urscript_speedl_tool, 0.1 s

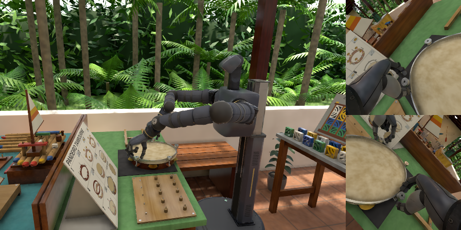R -102 515 1335, -4 100 -3, -86 -5 -51, 35, tips 15 22 124, 24 71 125, 6 71 125, -10 41 66, -21 39 60. L -165 511 1073, -6 100 1, 99 6 -16, 35, tips 15 -22 125, 23 -71 125, 6 -71 125, -10 -40 66, -21 -39 60. Base. Camera 581, 1 26 97, 100 -4 0

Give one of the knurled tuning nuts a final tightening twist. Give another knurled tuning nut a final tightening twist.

speedl(in_tool([0.000, 0.000, 0.000, 0.00, 0.00, 0.00]), a=5) # right
rq_move(163) # right
set_thumb([0.000, 0.000, 0.000]) # right
set_index([0.000, 0.000, 0.000]) # right
set_middle([0.000, 0.000, 0.000]) # right
set_ring([0.000, 0.000, 0.000]) # right
set_little([0.000, 0.000, 0.000]) # right
speedl(in_tool([-0.001, 0.000, 0.005, 0.00, 0.00, 0.00]), a=5) # left
rq_move(162) # left
set_thumb([0.000, 0.000, 0.000]) # left
set_index([0.000, 0.000, 0.000]) # left
set_middle([0.000, 0.000, 0.000]) # left
set_ring([0.000, 0.000, 0.000]) # left
set_little([0.000, 0.000, 0.000]) # left
set_base([0.000, 0.000, 0.00])
